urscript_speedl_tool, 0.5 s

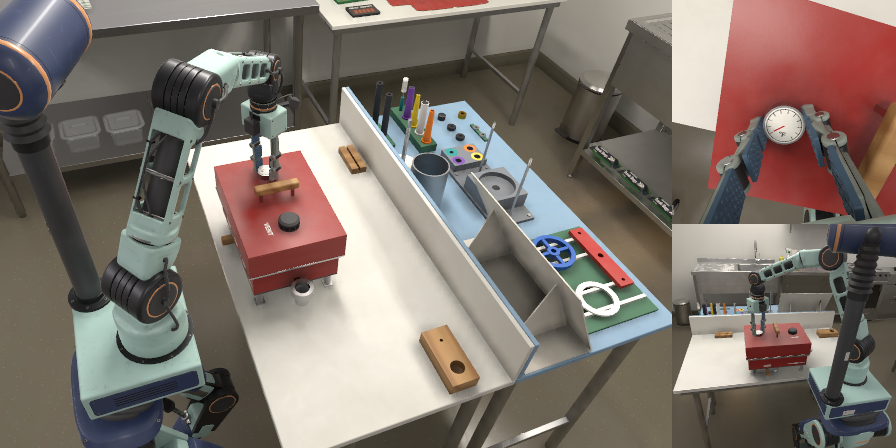R -122 916 1123, 0 100 0, 78 0 -63, 42. Base. Camera 1940, 4 70 71, 100 -6 0

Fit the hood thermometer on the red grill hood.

speedl(in_tool([0.000, 0.000, 0.000, 0.00, 0.00, 0.00]), a=5)
rq_move(151)
set_base([0.000, 0.000, 0.000])
